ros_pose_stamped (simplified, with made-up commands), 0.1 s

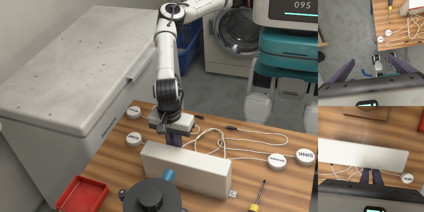R 611 -278 69, 2 0 -100, 1 -100 0, 11. L 396 195 355, 0 0 -100, 0 -100 0, 128. Base. Camera 1218 66 894, -64 -39 -66, -41 90 -14
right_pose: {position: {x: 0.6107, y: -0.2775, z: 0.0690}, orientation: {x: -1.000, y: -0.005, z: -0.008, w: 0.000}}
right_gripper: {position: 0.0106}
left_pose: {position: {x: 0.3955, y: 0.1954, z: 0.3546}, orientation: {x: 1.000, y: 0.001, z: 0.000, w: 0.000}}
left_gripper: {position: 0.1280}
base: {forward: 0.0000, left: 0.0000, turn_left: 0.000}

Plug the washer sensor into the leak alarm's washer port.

right_pose: {position: {x: 0.6096, y: -0.2773, z: 0.0690}, orientation: {x: -1.000, y: -0.005, z: -0.009, w: 0.000}}
right_gripper: {position: 0.0266}
left_pose: {position: {x: 0.3952, y: 0.1955, z: 0.3546}, orientation: {x: 1.000, y: 0.001, z: 0.000, w: 0.000}}
